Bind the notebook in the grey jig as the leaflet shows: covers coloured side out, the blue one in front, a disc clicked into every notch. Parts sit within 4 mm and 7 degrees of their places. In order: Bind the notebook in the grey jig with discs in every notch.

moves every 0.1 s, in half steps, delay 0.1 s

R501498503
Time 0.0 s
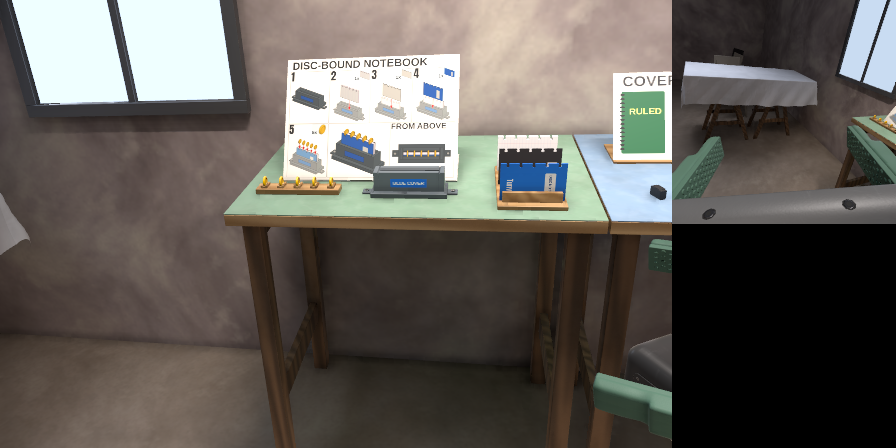C525 R537558327421507560557476578110e604482344

B502503497
B506509489
B513519478
B520528466
R494502504 B526537457
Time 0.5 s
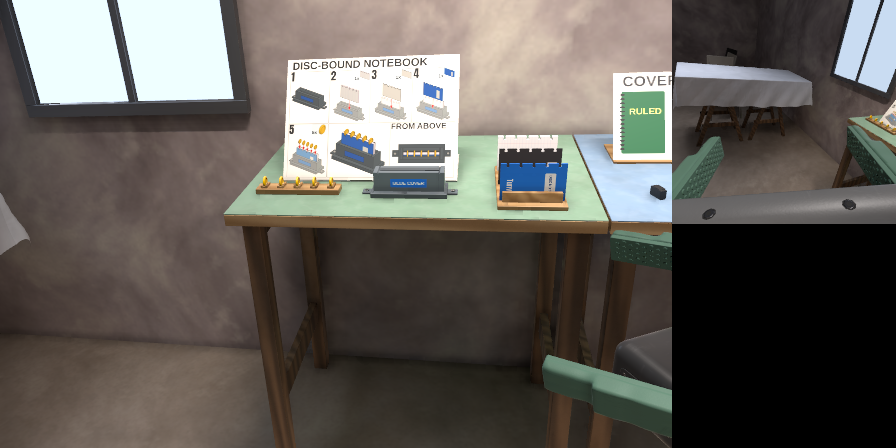C525 R526558335424507565562476575110e594482347

B531543449
B535548442
B538551437
B540553435
B541553435
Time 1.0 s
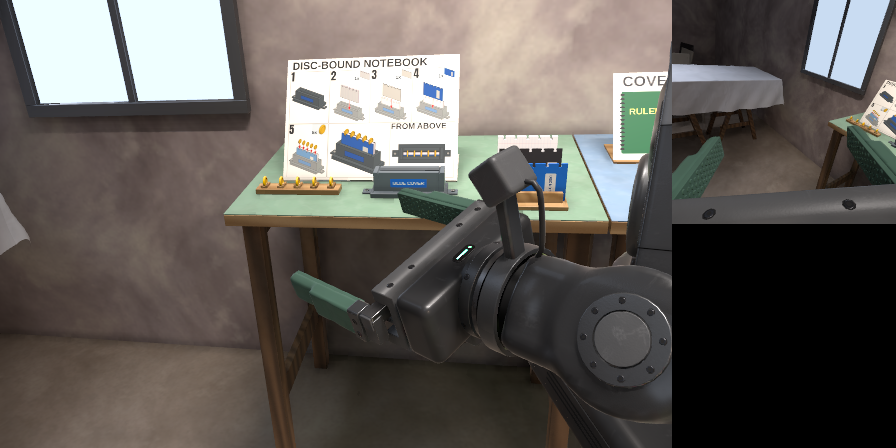C525 R489558368440507580577475560110e558482365

B539552436
B536549440
B533545446
B528538454
B522531463
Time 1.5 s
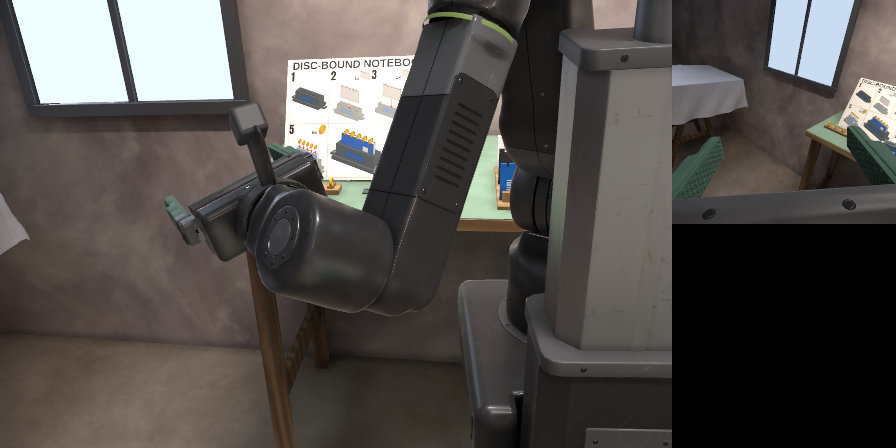C525 R460558407458507591587475542110e528482390

B515522473
B509513484
hold
hold
hold
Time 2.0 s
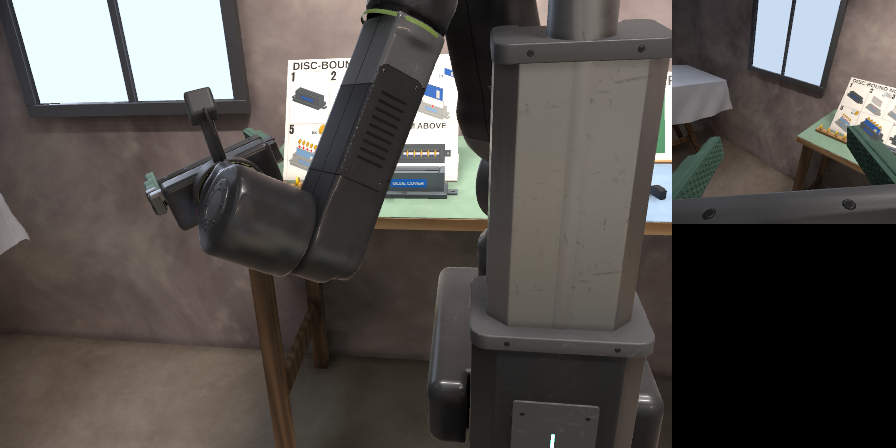C525 R455558417463507593590476537110e521482397

hold
hold
hold
hold
R499504520495508505500
R496508539489516510497
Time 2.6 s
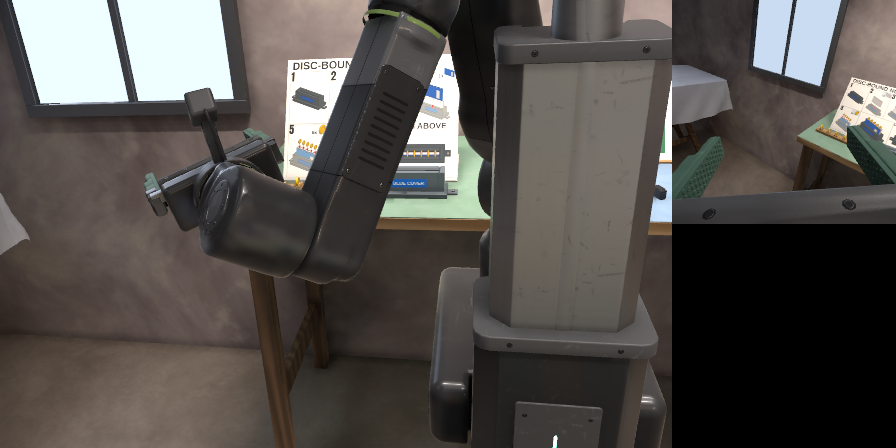C525 R455558418464507593590476537110e520482397

R496512551488520514500
R498512553488520516495
R498512555488522516500
R499514557486524516500
R501516561487526518500
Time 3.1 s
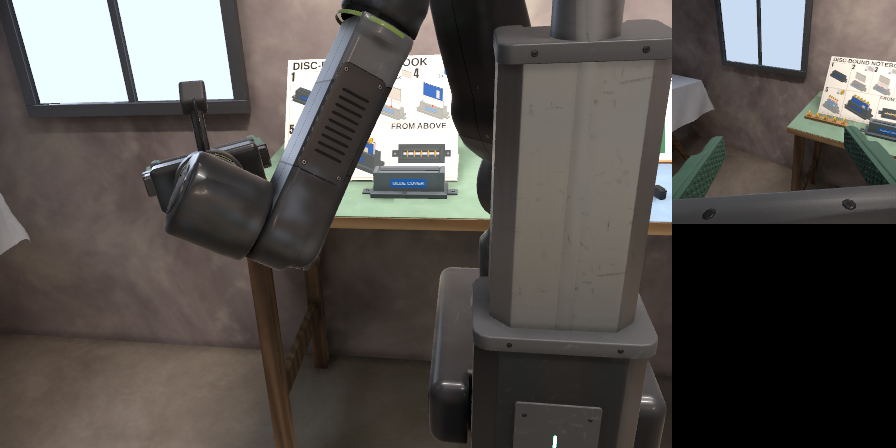C525 R453562431481514597598492520105e515483402

R504516564487528520496
R504516568487530522500
R507518570487532522497
R511520571487532524500
R513520575488534526500
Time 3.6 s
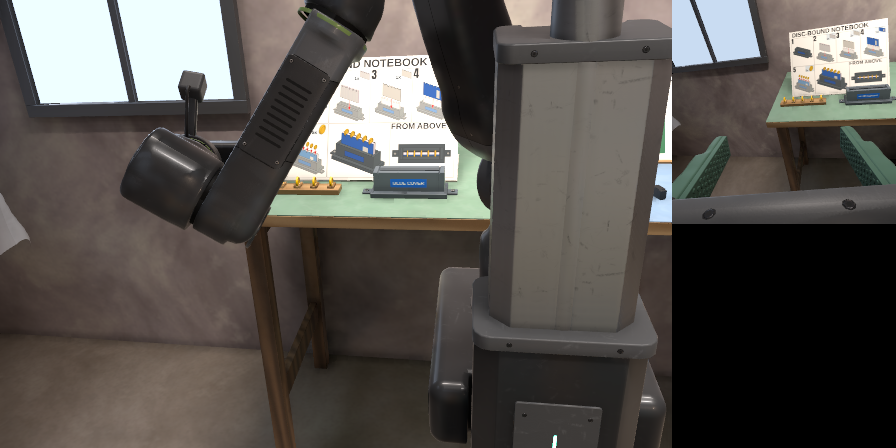C525 R454567449504525597599512492098e508484410

R516518577490538528500
R518520576490540530495
R522522578492540529500
R526522579494542529497
R530522580495544531500
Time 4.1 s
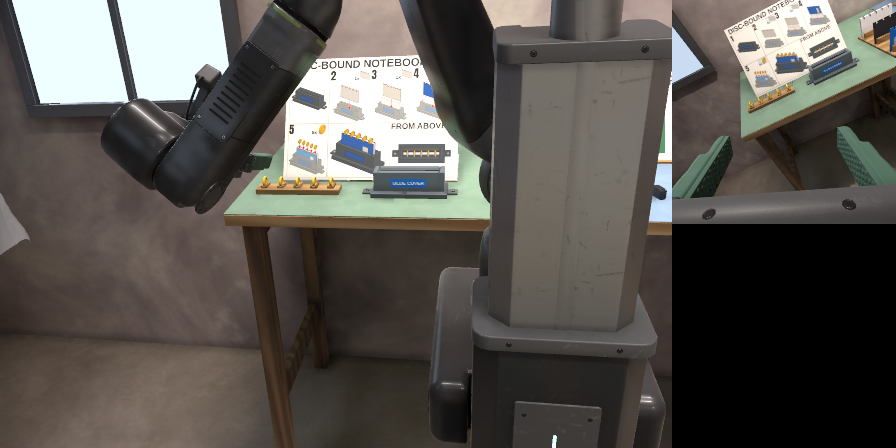C525 R458572470530537588583535457090e503485422

R532522580497546533496
R537524581499546533500
R538524579501548532497
R542522579503550534500
R544522578503552534497
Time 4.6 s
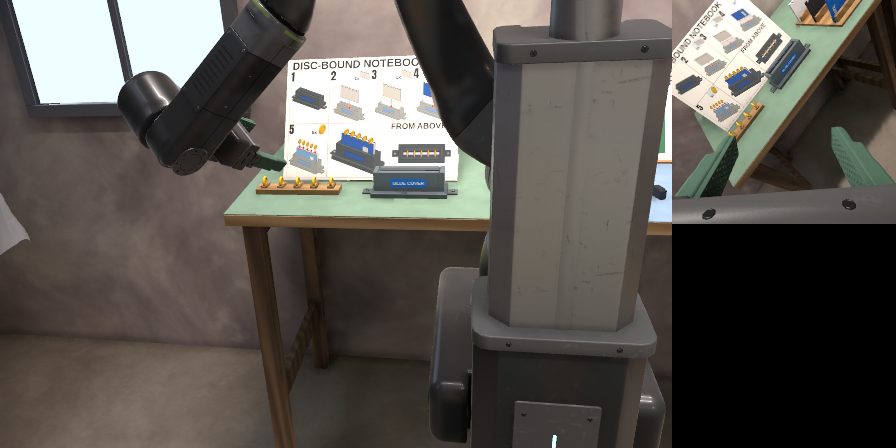C525 R467579491552551569543553428083e501486436

R548524578505554534500
R550522577507556531497
R552522575509556531500
R555522573511556531496
R559520572513558530500
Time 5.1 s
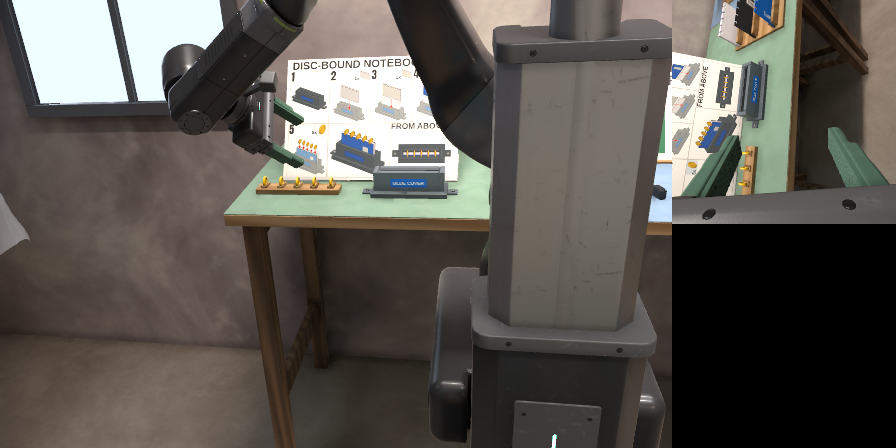C525 R480585512563566542485563424073e503487453

R561520572512558528497
R563520569514558526500
R564518565514560526497
R568516562516562524500
R570516562516560524497
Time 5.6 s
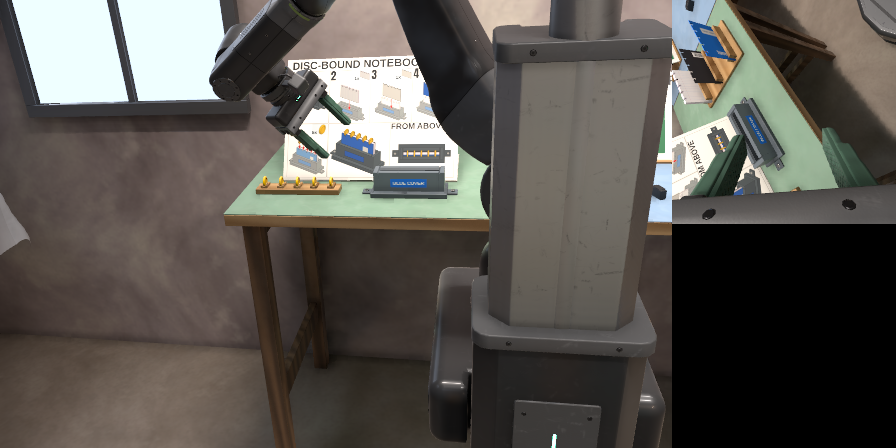C525 R496591531560578516434560455067e510489469

R572516560517560522500
R574514560517560520496
R575512555517560520500
R579510553517560518500
R580508551517560516500
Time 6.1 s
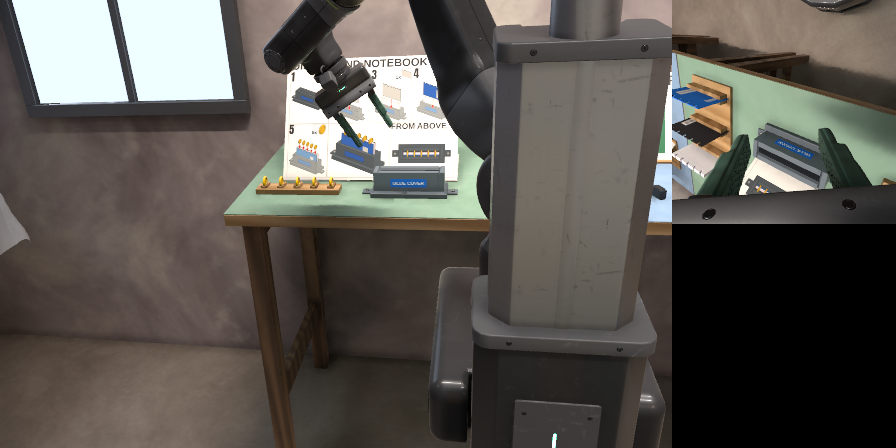C525 R516595547547588497412547509060e521490482

R580510549517558516495
R580508545517558516500
R581506540516556514497
R583504538514554512500
R584502534514554512497
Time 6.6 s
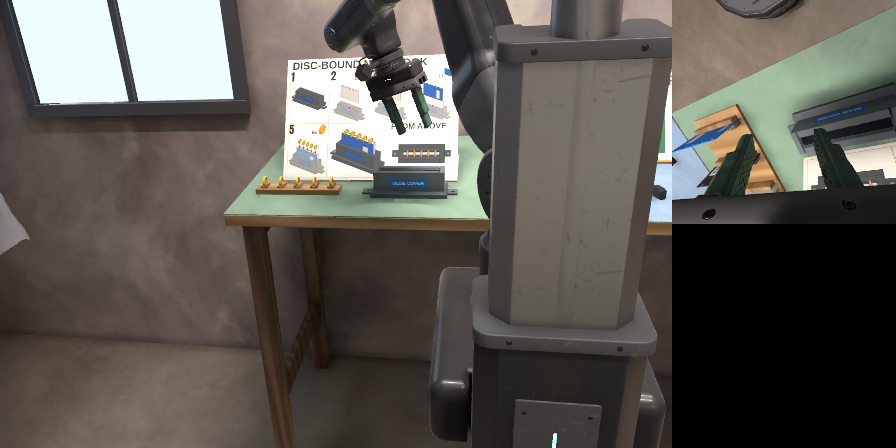C525 R537598560530595489426531560052e534492491

R584502532514552512500
R581500528514550510500
R581500526513550508500
R578500523511548508496
R578500519511544508500
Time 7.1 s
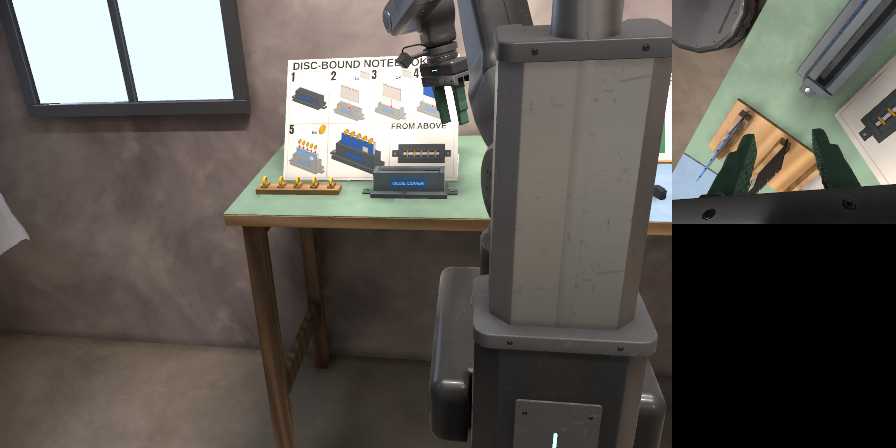C525 R559599568515598490461516591045e548493496

R575498517511542508500
R573498515511540506500
R571498514509538507496
R566496510509536507500
R564496507509534507500
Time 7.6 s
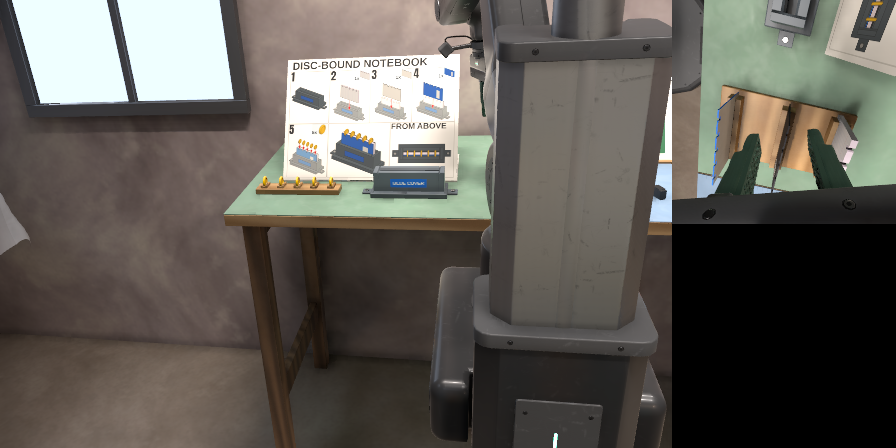C525 R577599573506600494494506600041e557494498

R559496505509532505500
R553496504507528505500
R533496501505516503500
hold
hold
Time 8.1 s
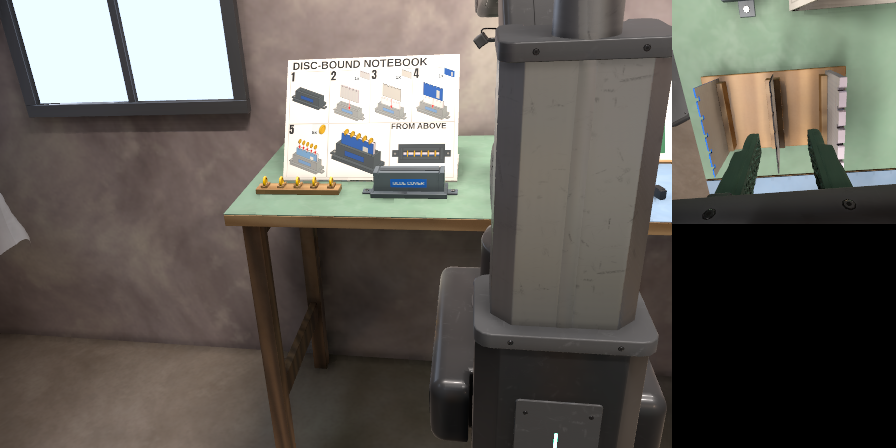C525 R591598575499600500520500598041e565494498

R498500498500500498500
R500500498
hold
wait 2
R499498496
R499496496
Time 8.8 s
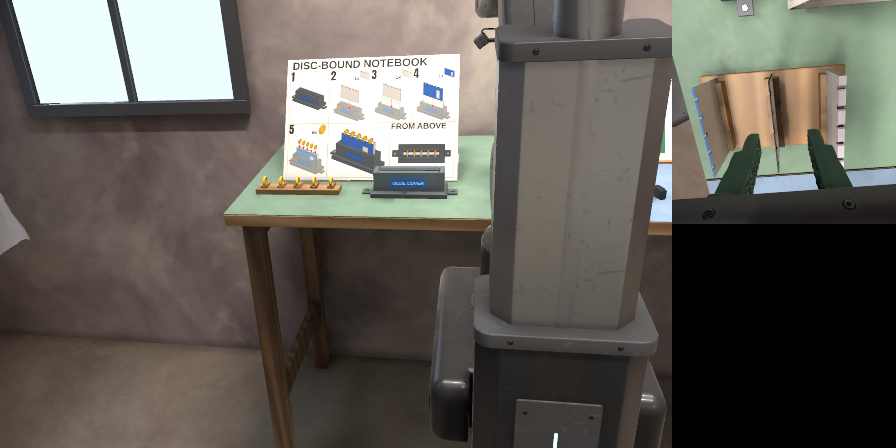C525 R591598575500600500520500598041e565494498

hold
hold
hold
R507518491500500500494
R514540484500502500487
R521558479
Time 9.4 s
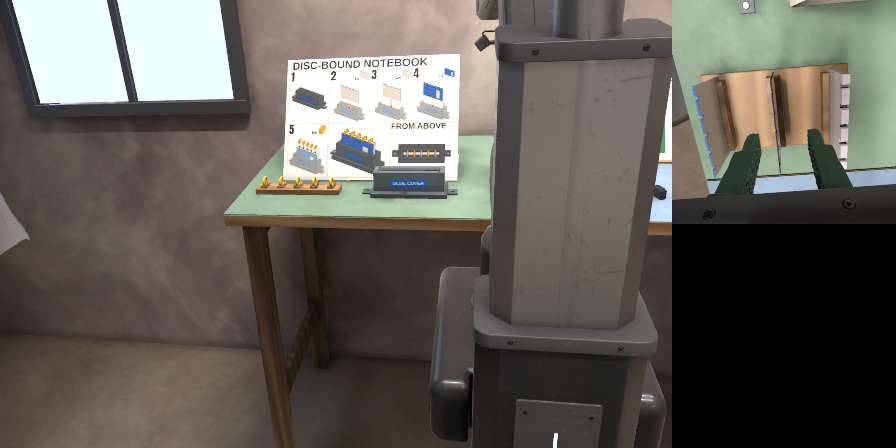C525 R592602573500600500520500598041e566495499

R523564476500502500485
R517562481
R508554489
R503546495
R501534496
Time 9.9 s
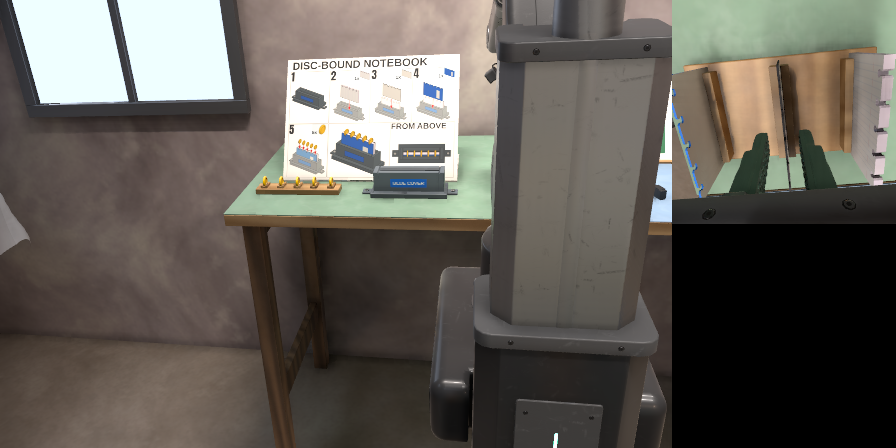C525 R596618570500600500521500598026e569500504

R500518498
hold
hold
R500498498500500500474
hold
hold
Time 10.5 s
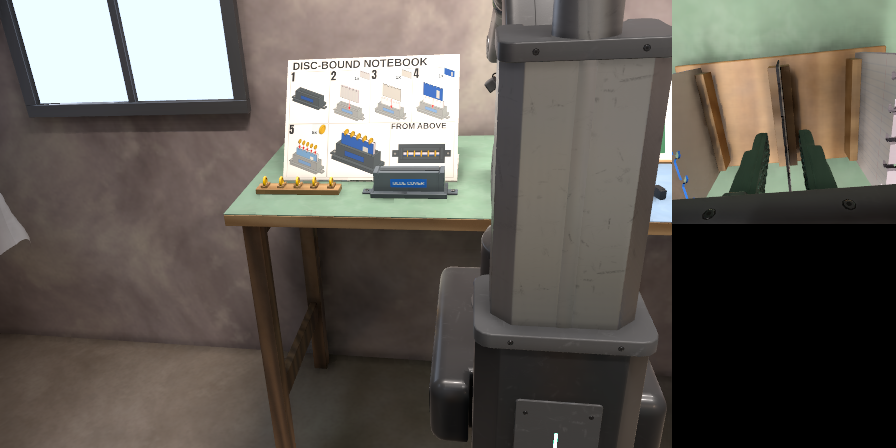C525 R596620569500600500521500598025e569501505

hold
hold
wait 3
R500470498
R500438498
R500408498
